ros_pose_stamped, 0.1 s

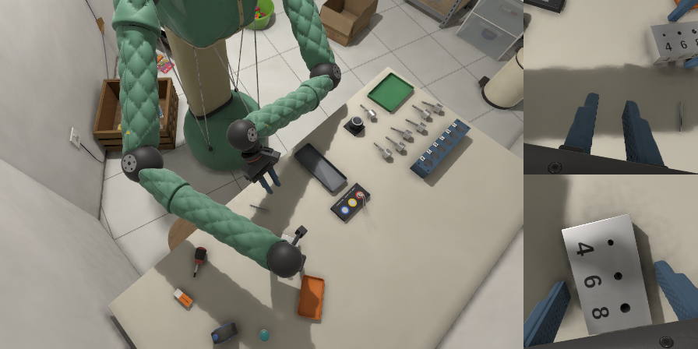R 924 -350 27, -13 22 -97, 86 51 0, 86. L 744 -258 109, 61 9 -79, 14 -99 0, 26. Camera 1011 -533 1021, -32 27 -91, 62 78 1
right_pose: {position: {x: 0.9241, y: -0.3503, z: 0.0266}, orientation: {x: -0.490, y: -0.862, z: -0.064, w: 0.110}}
right_gripper: {position: 0.0860}
left_pose: {position: {x: 0.7442, y: -0.2582, z: 0.1089}, orientation: {x: -0.943, y: -0.065, z: -0.326, w: 0.024}}
left_gripper: {position: 0.0257}

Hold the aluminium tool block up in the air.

right_pose: {position: {x: 0.9243, y: -0.3507, z: 0.0265}, orientation: {x: -0.490, y: -0.862, z: -0.064, w: 0.110}}
right_gripper: {position: 0.0460}
left_pose: {position: {x: 0.7443, y: -0.2581, z: 0.1087}, orientation: {x: -0.943, y: -0.065, z: -0.326, w: 0.024}}
